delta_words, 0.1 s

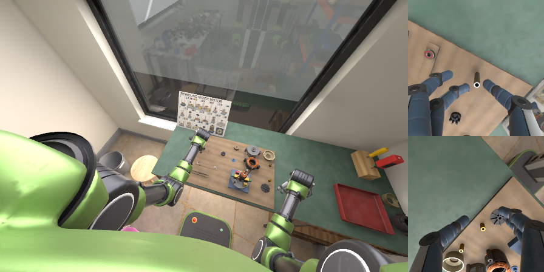R 493 838 217, -3 100 -2, -88 -3 -47, 58, tips 0 -21 145, 12 48 147, -12 61 146. L -17 872 516, 0 100 -3, -9 3 100, 37, tips 0 21 145, 12 -49 147, -12 -18 147. Base. Camera 947, 0 82 57, 100 0 0

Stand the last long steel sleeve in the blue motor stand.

R close 1t500500500i500500500m500500500 L down 6 away 1 tipaway 0 open 1t500500499i500500500m500500500 B500500500
